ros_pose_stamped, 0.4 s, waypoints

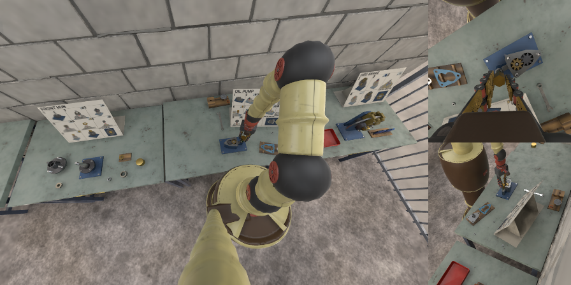R 411 -68 126, 0 0 -100, 41 91 0, 28. Base. Camera 34 184 1027, 37 -5 -93, -12 -99 0
pose: {position: {x: 0.4112, y: -0.0683, z: 0.1262}, orientation: {x: -0.207, y: -0.978, z: -0.001, w: 0.001}}
gripper: {position: 0.0282}
base: {forward: 0.0000, left: 0.0000, turn_left: 0.000}

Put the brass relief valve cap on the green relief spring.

pose: {position: {x: 0.4114, y: -0.0679, z: 0.1207}, orientation: {x: -0.207, y: -0.978, z: 0.000, w: 0.001}}
gripper: {position: 0.0191}
base: {forward: 0.0001, left: 0.0001, turn_left: 0.000}
